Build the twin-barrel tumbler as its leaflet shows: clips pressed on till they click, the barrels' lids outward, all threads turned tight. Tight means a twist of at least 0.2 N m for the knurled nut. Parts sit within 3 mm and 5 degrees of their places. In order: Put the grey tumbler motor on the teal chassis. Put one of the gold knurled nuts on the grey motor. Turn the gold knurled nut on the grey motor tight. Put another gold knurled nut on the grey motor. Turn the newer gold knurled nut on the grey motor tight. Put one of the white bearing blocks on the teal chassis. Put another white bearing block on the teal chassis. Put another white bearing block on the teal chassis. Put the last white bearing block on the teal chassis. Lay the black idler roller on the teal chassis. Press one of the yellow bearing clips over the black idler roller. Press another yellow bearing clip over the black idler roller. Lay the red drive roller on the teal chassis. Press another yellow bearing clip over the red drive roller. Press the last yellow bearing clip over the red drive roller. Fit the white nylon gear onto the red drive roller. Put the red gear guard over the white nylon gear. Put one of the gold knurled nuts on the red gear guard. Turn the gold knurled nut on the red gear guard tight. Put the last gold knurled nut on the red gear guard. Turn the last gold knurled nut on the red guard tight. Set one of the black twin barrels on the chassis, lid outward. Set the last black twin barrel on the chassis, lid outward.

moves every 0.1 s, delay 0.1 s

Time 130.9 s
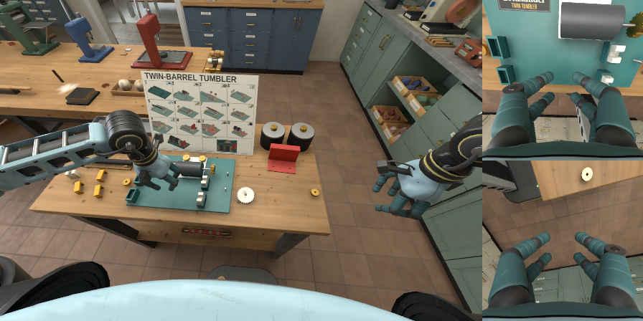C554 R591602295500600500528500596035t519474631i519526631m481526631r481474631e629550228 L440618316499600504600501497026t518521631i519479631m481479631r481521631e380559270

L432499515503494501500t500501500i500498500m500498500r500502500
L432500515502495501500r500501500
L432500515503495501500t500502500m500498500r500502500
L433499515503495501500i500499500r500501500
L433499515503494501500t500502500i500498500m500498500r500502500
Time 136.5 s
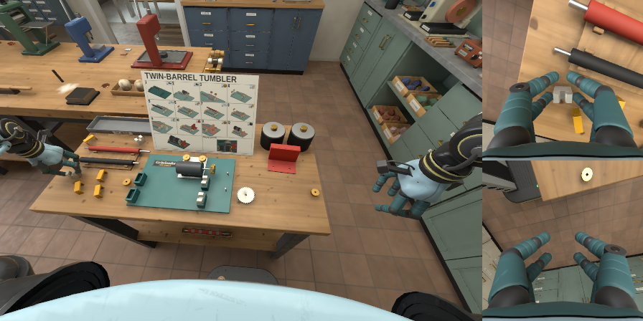C554 R591602295500600500528500596035t519474631i519526631m481526631r481474631e629550228 L342637340496598517597500526009t518512631i519488631m481477632r481524631e379561265

Lt500495500i500505500r500499500
Lt500495500i500505500r500500499
Lt500496500i500505500
Lt500498499i500504498m500507498r500493498
hold
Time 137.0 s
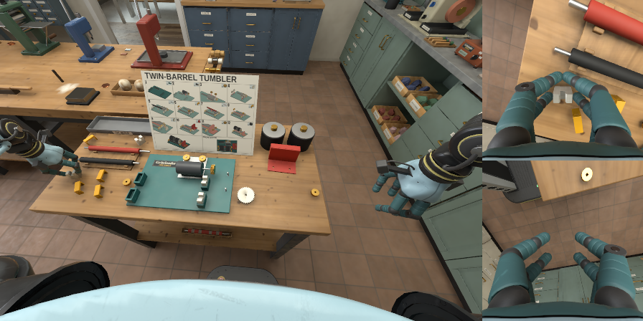C554 R591602295500600500528500596035t519474631i519526631m481526631r481474631e629550228 L342637340496598517597500526000t518507631i519493631m481477632r481524631e379561265

hold
hold
hold
Lt500499499
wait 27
L501497499
L501491499
L501483499
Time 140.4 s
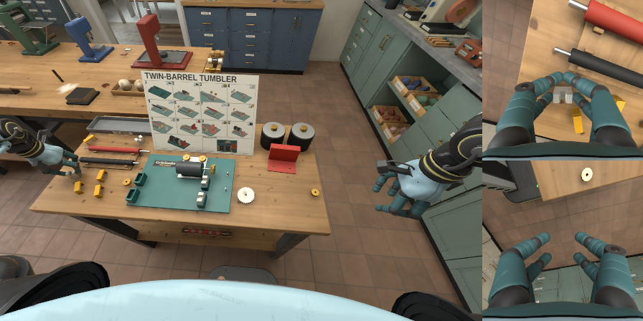C554 R591602295500600500528500596035t519474631i519526631m481526631r481474631e629550228 L342636340496598517597500526000t518507630i519494630m481478631r481523631e379561265

L500472499
L500464499
L501465499
L501471499
L501482499
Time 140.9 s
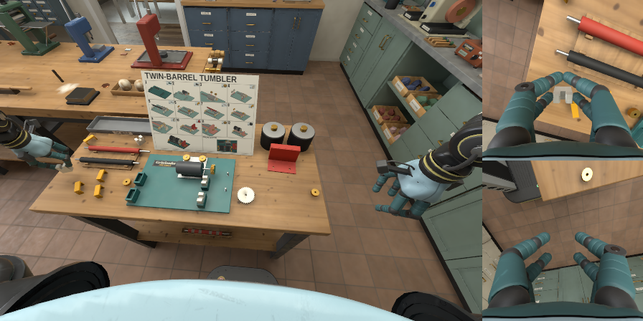C554 R591602295500600500528500596035t519474631i519526631m481526631r481474631e629550228 L342625340495598517597500526000t518507630i519494630m481478631r481523631e377557262

hold
L500497499
hold
hold
hold
hold
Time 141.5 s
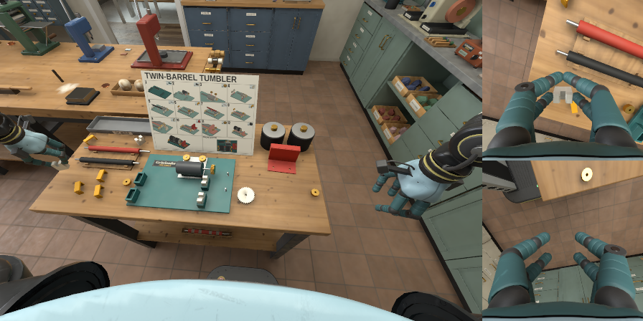C554 R591602295500600500528500596035t519474631i519526631m481526631r481474631e629550228 L342622340496598517597500526000t518507630i519494630m481478631r481523631e377556262

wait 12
L506494497500496500500
L513490494499491500500
L525483490499484499500
L537481485498479499500
L548483481498474498500
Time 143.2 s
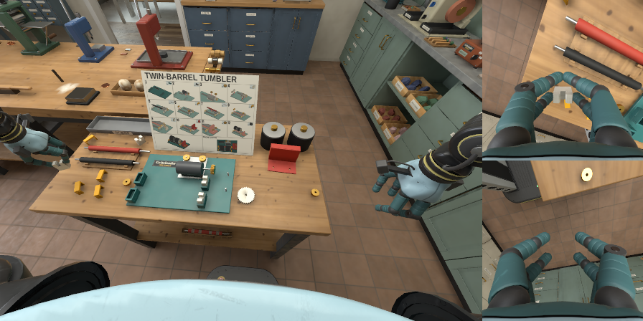C554 R591602295500600500528500596035t519474631i519526631m481526631r481474631e629550228 L347618338494599516593500537000t518507630i519494630m481478631r481523631e376555259

L556488478498473498500
L560493477498472498500
L561497477499472499500
L562499476499472499500
L562500476499472499500
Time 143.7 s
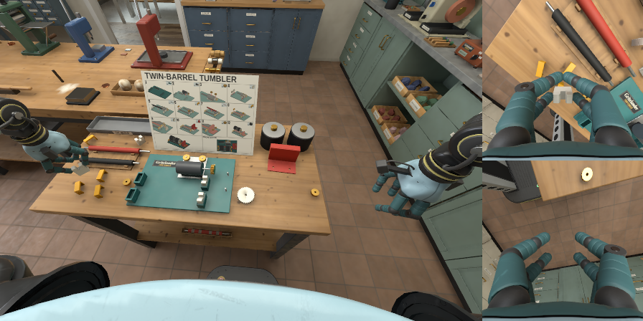C554 R591602295500600500528500596035t519474631i519526631m481526631r481474631e629550229 L370614330489599511572500570000t518507630i519494630m481478631r481523631e374548248

L562500476498471499500
L562500476499471499500
L561500476499470499500
L561502476499470500500
L557507478499471500500
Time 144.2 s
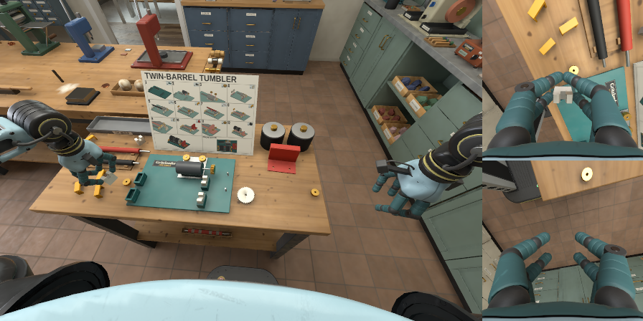C554 R591602295500600500528500596035t519474631i519526631m481526631r481474631e629550229 L395614320486599505537500593000t518507630i519494630m481478631r481523631e374547247

L551512480499474501500
L536516486499481500500
L521517491500489500500
L509513496
hold
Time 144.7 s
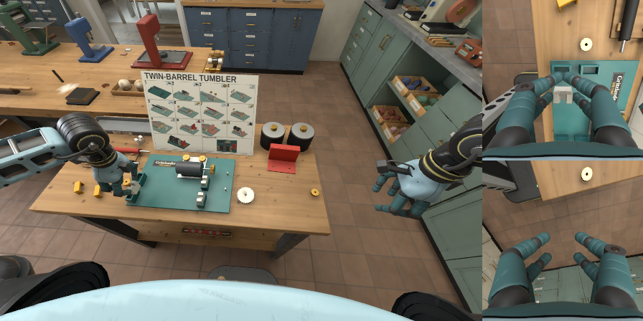C554 R591602295500600500528500596035t519474631i519526631m481526631r481474631e629550228 L412620314484599500508501600000t518507630i519494630m481478631r481523631e374552253

hold
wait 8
L499500499
hold
hold
hold
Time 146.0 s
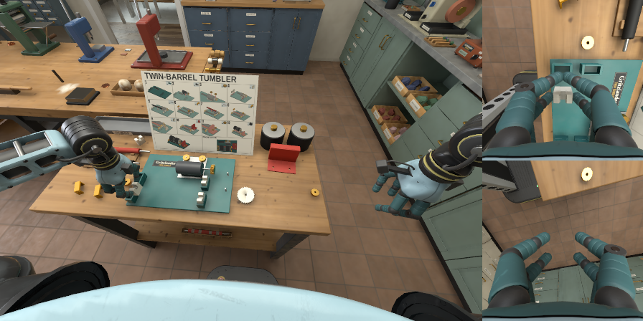C554 R591602295500600500528500596035t519474631i519526631m481526631r481474631e629550228 L412621314484599500507501600000t518507630i519494630m481478631r481523631e375553254

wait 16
L494501499501499496500
L488504498503499492500
L479508498505499486500
L474510497507499483500e497480464
L473509498507499483500e499483467
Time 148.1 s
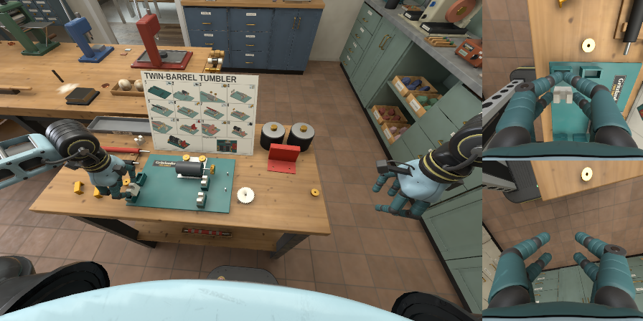C554 R591602295500600500528500596035t519474631i519526631m481526631r481474631e629550228 L408623313494600503507497600000t518507630i519494630m481478631r481523631e374549249

L478507499506499486500
L486506499
L493506499502500496500
L498506498
L499505498
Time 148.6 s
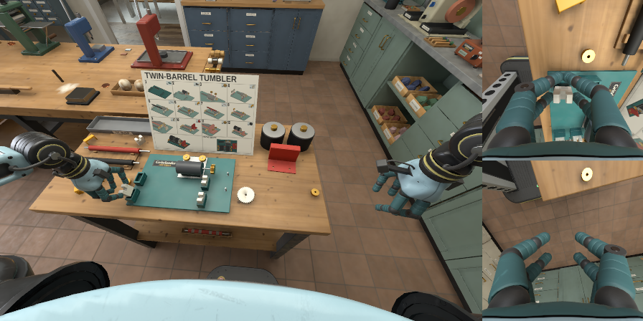C554 R591602295500600500528500596035t519474631i519526631m481526631r481474631e629550229 L402626313509599509505490599000t518507630i519494630m481478631r481523631e374544240

L499503497
L498502497
L499501497499500503500
L501501499498500506500
L504500500496501511500
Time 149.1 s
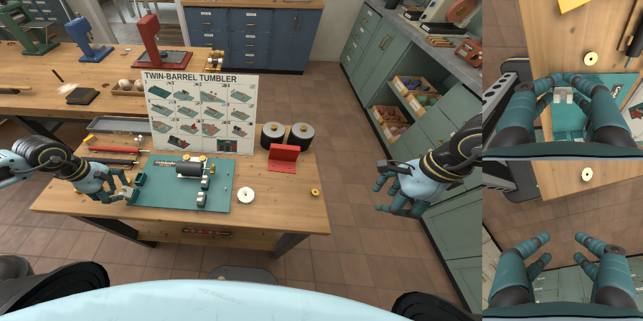C554 R591602295500600500528500596035t519474631i519526631m481526631r481474631e629550229 L401628313508599509505490599000t518507630i519494630m481478631r481523631e374544240

L506501501494501514500
L507501502493501516500
L507503502494501516500
L505506501496500512500
L503508500498500507500
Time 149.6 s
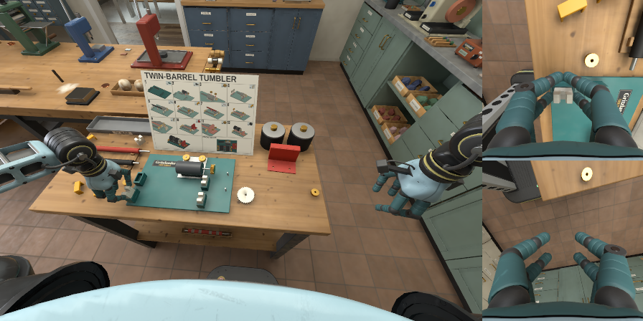C554 R591602295500600500528500596035t519474631i519526631m481526631r481474631e629550228 L403629313488599501507500600000t518507630i519494630m481479631r481523631e374549248

L501507500
hold
hold
hold
L500500499
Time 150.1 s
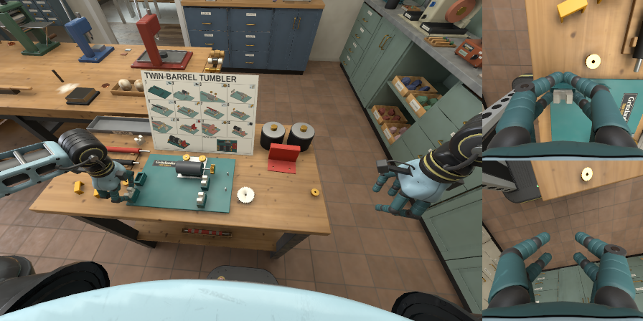C554 R591602295500600500528500596035t519474631i519526631m481526631r481474631e629550229 L403631314484599500507501600000t518507630i519494630m481479631r481523631e374552252

hold
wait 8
Lt500501500i500500499m500504499r500495499
Lt500509501i500491501m500500499r500499500
Lt500516501i500483501m500497500r500502500
Lt500517500i500482501m500496500r500503500
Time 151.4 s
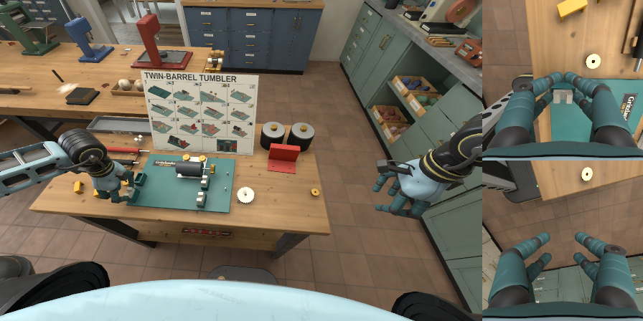C554 R591602295500600500528500596035t519474631i519526631m481526631r481474631e629550229 L403631314484599500507501600006t518512631i519490630m481477631r481523631e374552252

Lt500511500m500496500r500503500
Lm500498500
hold
hold
L500494499
L500486499
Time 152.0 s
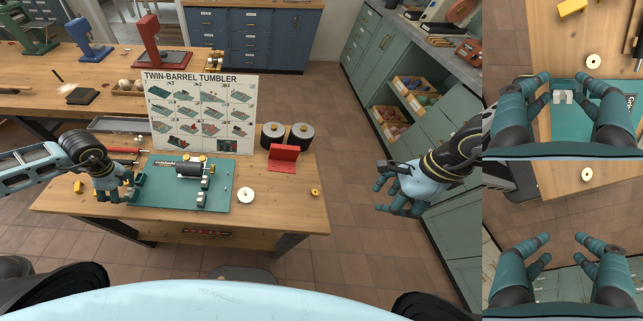C554 R591602295500600500528500596035t519474631i519526631m481526631r481474631e629550229 L403631314484599500507502600035t518526631i519474631m481474631r481526631e374552252

L500478499
L500475499
L500479499
hold
hold
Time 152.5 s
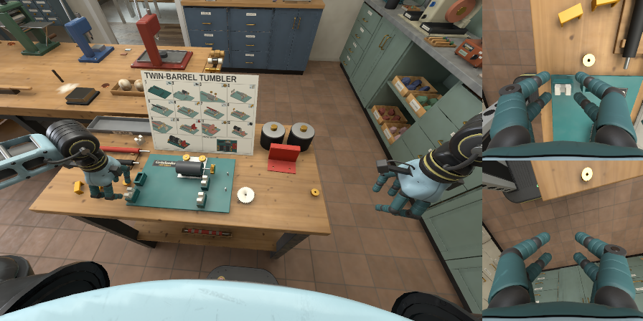C554 R591602295500600500528500596035t519474631i519526631m481526631r481474631e629550229 L403623314484599500507501600035t518526631i519474631m481474631r481526631e374550250

hold
hold
L499495505501502501500
L497490513502505502500t500501500i500499500m500499500
L494486528503509504500
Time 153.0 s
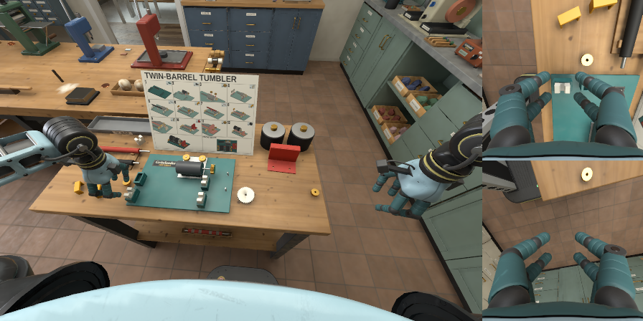C554 R591602295500600500528500596035t519474631i519526631m481526631r481474631e629550229 L403621315484599500508501600035t518526631i519474631m481474631r481526631e374550250

L491484541504512506500
L488488553504513507500
L487492560505514508500r500501500
L486497563505514508500
L485499564505514508500t500501500i500499500e517518540
